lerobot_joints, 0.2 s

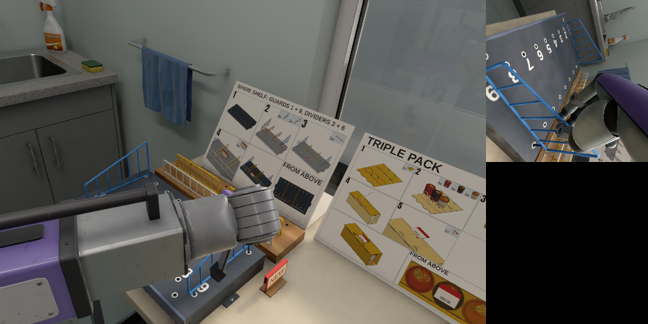R joints 11 91 90 47 -85 -129, 668 25 991, 50 15 -85, -27 96 1, 0, tips 16 42 122, 24 54 121, 7 53 122, -8 30 73, -18 32 65. Torso joints 657. Base. Camera 376 -385 1474, 51 68 -53, 82 -56 8
{"j1.pos": 11.0, "j2.pos": 91.2, "j3.pos": 90.3, "j4.pos": 47.2, "j5.pos": -85.0, "j6.pos": -128.7, "grip.pos": 0, "thumb_x.pos": 15.5, "thumb_y.pos": 41.9, "thumb_z.pos": 121.8, "index_x.pos": 24.1, "index_y.pos": 54.1, "index_z.pos": 120.7, "middle_x.pos": 6.5, "middle_y.pos": 53.1, "middle_z.pos": 122.2, "ring_x.pos": -8.1, "ring_y.pos": 30.3, "ring_z.pos": 72.7, "little_x.pos": -17.6, "little_y.pos": 31.5, "little_z.pos": 65.4, "t1.pos": 657.4, "forward.pos": 0.0, "left.pos": 0.0, "turn_left.pos": 0.0}

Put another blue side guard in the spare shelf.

{"j1.pos": 11.0, "j2.pos": 90.8, "j3.pos": 89.9, "j4.pos": 47.2, "j5.pos": -84.7, "j6.pos": -129.0, "grip.pos": 0, "thumb_x.pos": 15.9, "thumb_y.pos": 44.4, "thumb_z.pos": 120.9, "index_x.pos": 24.0, "index_y.pos": 53.4, "index_z.pos": 120.4, "middle_x.pos": 6.4, "middle_y.pos": 51.7, "middle_z.pos": 121.6, "ring_x.pos": -8.2, "ring_y.pos": 30.3, "ring_z.pos": 71.7, "little_x.pos": -17.1, "little_y.pos": 31.8, "little_z.pos": 66.2, "t1.pos": 657.5, "forward.pos": 0.0, "left.pos": 0.0, "turn_left.pos": 0.0}
